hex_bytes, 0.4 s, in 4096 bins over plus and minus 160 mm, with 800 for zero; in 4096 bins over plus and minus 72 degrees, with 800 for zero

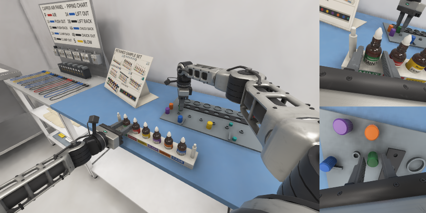R 118 389 597, 0 100 0, 7 0 100, 34. L -148 377 429, 50 17 85, 86 0 -51, 41. Base. Camera 423, 0 55 84, 100 0 0

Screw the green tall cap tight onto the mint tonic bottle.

800800800800800800FFF800800800800800800FFF800800800
